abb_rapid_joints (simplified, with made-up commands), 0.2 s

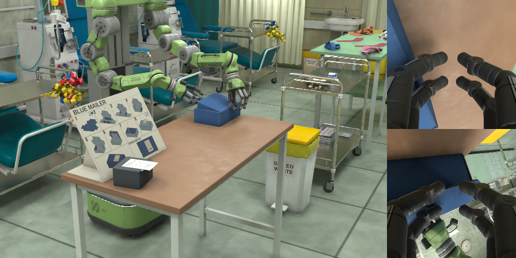R joints -17 -34 50 87 51 -57 -95, 516 48 92, 62 64 -45, -57 76 31, 17, tips 19 -15 146, 18 18 146, -18 18 147, -18 -22 147. L joints -8 44 17 37 32 -90 -147, 759 74 76, 38 -15 -91, 93 1 38, 12, tips 18 15 146, 18 -13 146, -18 -12 146, -18 15 147. Torso joints 680. Base. Camera 2085 -2026 794, -58 75 -32, 79 61 0
T_ROB_R: MoveAbsJ [-16.6,-34.3,50.3,86.6,51.1,-57.1,-94.5], v10, fine, tool0;
T_ROB_R: g_MoveTo 16.9;
T_ROB_R: Set_thumb [18.6,-15.2,145.8];
T_ROB_R: Set_index [18.4,17.7,146.2];
T_ROB_R: Set_middle [-18.4,18.0,146.7];
T_ROB_R: Set_ring [-18.4,-21.7,147.0];
T_ROB_L: MoveAbsJ [-8.4,44.3,17.1,37.1,31.8,-89.7,-146.5], v10, fine, tool0;
T_ROB_L: g_MoveTo 11.8;
T_ROB_L: Set_thumb [18.4,14.8,146.3];
T_ROB_L: Set_index [18.4,-13.1,146.4];
T_ROB_L: Set_middle [-18.4,-12.0,146.1];
T_ROB_L: Set_ring [-18.4,14.7,146.6];
Set_torso [680.4];
Set_base [0.0,0.0,0.0];

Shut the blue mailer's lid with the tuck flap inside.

T_ROB_R: MoveAbsJ [-16.6,-33.7,50.3,86.3,51.3,-57.0,-94.7], v20, fine, tool0;
T_ROB_R: g_MoveTo 22.1;
T_ROB_R: Set_thumb [17.5,-19.9,147.5];
T_ROB_R: Set_index [18.4,18.1,146.1];
T_ROB_R: Set_ring [-18.4,-23.2,148.0];
T_ROB_L: MoveAbsJ [-8.5,43.9,17.2,37.4,31.7,-89.7,-146.5], v20, fine, tool0;
T_ROB_L: g_MoveTo 15.4;
T_ROB_L: Set_thumb [18.4,14.3,146.2];
T_ROB_L: Set_index [18.4,-16.7,147.1];
T_ROB_L: Set_middle [-18.4,-20.4,148.1];
T_ROB_L: Set_ring [-18.4,14.7,146.7];
Set_base [0.1,-0.1,0.0];
